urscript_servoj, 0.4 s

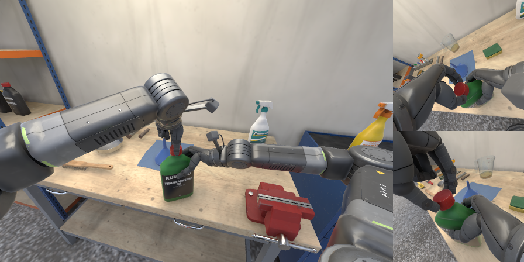R joints 83 82 -87 128 60 -27 95, 454 -210 1036, 19 78 -59, 97 -24 0, 50, tips 15 13 124, 21 78 125, 3 78 125, -13 78 122, -28 77 109. L joints 107 -11 -79 73 69 -85 62, 454 -209 1127, -1 1 -100, -92 38 1, 32, tips 15 -21 124, 24 -68 125, 6 -69 125, -10 -41 59, -21 -40 54. Torso joints 295. Camera 89 -53 1412, 73 -47 -49, -53 -85 2
servoj([1.4562, 1.4282, -1.5261, 2.2255, 1.0415, -0.4783, 1.6658]) # right
rq_move(122) # right
set_thumb([0.015, 0.013, 0.124]) # right
set_index([0.021, 0.078, 0.125]) # right
set_middle([0.003, 0.078, 0.125]) # right
set_ring([-0.013, 0.078, 0.122]) # right
set_little([-0.028, 0.077, 0.109]) # right
servoj([1.8685, -0.1905, -1.3823, 1.2789, 1.2098, -1.4772, 1.0880]) # left
rq_move(170) # left
set_thumb([0.015, -0.021, 0.124]) # left
set_index([0.024, -0.068, 0.125]) # left
set_middle([0.006, -0.069, 0.125]) # left
set_ring([-0.010, -0.041, 0.059]) # left
set_little([-0.021, -0.040, 0.054]) # left
set_torso([0.295])

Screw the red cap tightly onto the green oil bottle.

servoj([1.4586, 1.4317, -1.5257, 2.2246, 1.0541, -0.4764, 1.6539]) # right
rq_move(162) # right
set_thumb([0.017, 0.051, 0.114]) # right
set_index([0.020, 0.058, 0.121]) # right
set_middle([0.004, 0.066, 0.123]) # right
set_ring([-0.013, 0.073, 0.121]) # right
set_little([-0.027, 0.075, 0.109]) # right
servoj([1.7204, -0.1173, -1.2191, 1.1979, 1.4664, -1.2869, 0.1425]) # left
rq_move(210) # left
set_thumb([0.016, -0.039, 0.120]) # left
set_index([0.023, -0.059, 0.123]) # left
set_middle([0.006, -0.062, 0.123]) # left
set_ring([-0.010, -0.042, 0.056]) # left
set_little([-0.021, -0.041, 0.052]) # left
